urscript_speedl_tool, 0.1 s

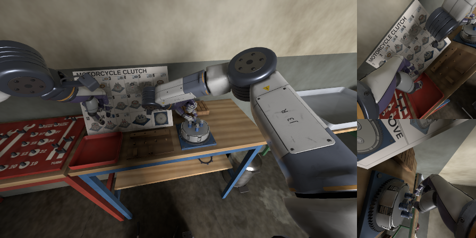R 72 373 449, 72 64 -26, 40 -8 91, 9, tips 15 30 124, 16 63 125, 7 44 69, -10 41 62, -22 40 55. L -252 274 325, 0 100 0, -9 0 -100, 11, tips 15 -28 124, 15 -66 126, 7 -43 74, -10 -40 66, -22 -39 59. Base. Camera 1306, 0 65 76, 100 0 0

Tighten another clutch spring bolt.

speedl(in_tool([-0.022, -0.002, -0.016, -0.03, 0.00, -0.03]), a=5) # right
rq_move(232) # right
set_thumb([0.000, 0.000, 0.000]) # right
set_index([0.000, 0.000, 0.000]) # right
set_middle([0.000, 0.000, 0.000]) # right
set_ring([0.000, 0.000, 0.000]) # right
set_little([0.000, 0.000, 0.000]) # right
speedl(in_tool([0.000, 0.000, 0.000, 0.00, 0.00, 0.00]), a=5) # left
rq_move(224) # left
set_thumb([0.000, 0.000, 0.000]) # left
set_index([0.000, 0.000, 0.000]) # left
set_middle([0.000, 0.000, 0.000]) # left
set_ring([0.000, 0.000, 0.000]) # left
set_little([0.000, 0.000, 0.000]) # left
set_base([0.000, 0.000, 0.00])
